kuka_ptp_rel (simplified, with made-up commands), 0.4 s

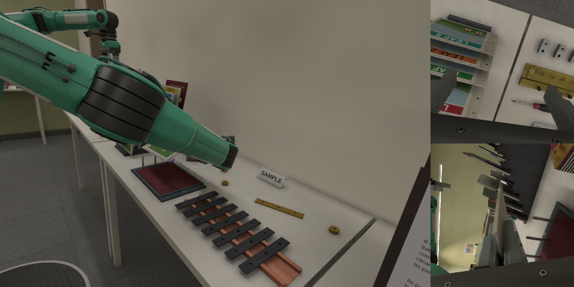R joints 55 61 -84 76 -3 67 -51, 590 -312 144, 12 99 -7, 38 -11 -92, 5. L joints 111 44 -99 108 106 -91 62, 543 197 363, 0 0 -100, 0 100 0, 110. Torso joints 692. Base. Camera 97 -930 395, 69 66 -31, 71 -71 6

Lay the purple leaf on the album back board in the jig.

R: PTP_REL {A1 -1.65, A2 0.86, A3 -3.04, A4 -2.19, A5 1.20, A6 2.60, A7 11.40}
R: GRIP(0.2)
